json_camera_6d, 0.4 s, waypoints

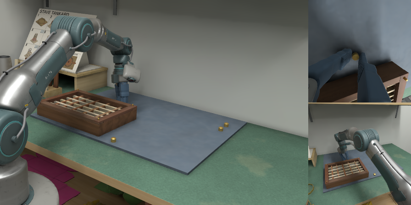R -128 14 1437, 4 99 13, 45 10 -89, 22. Base. Camera 506, 6 -95 -32
{"arm": {"position": [-0.128, 0.014, 1.437], "rotation": [0.892, -0.092, 0.442, 0.450, 0.096, -0.888], "gripper": 0.022}, "base": [0.000, 0.000, 0.000]}

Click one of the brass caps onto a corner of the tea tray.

{"arm": {"position": [-0.129, 0.019, 1.439], "rotation": [0.892, -0.094, 0.442, 0.450, 0.098, -0.887], "gripper": 0.022}, "base": [0.000, 0.000, 0.000]}
